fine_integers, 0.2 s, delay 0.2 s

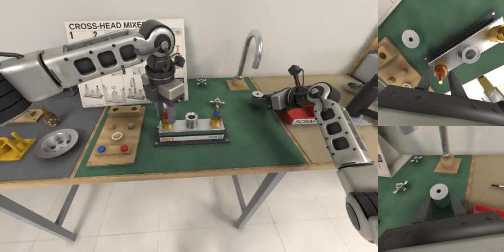R 644 -285 34, 72 43 -55, 51 -86 0, 40. L 489 59 86, 0 0 -100, -69 -72 0, 38. Base. Head -1 44. Camera 122 -1 398, 72 -1 -69, -2 -100 0
64385,-28535,3410,-24714,-6711,-13365,3962,48862,5929,8595,-29118,11681,13,3825,0,0,0,-179,7668

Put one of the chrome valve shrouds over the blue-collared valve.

64390,-28530,3419,-24802,-6744,-13271,2962,48864,5907,8610,-31323,-2031,31,3825,0,-2,-1,-183,7666
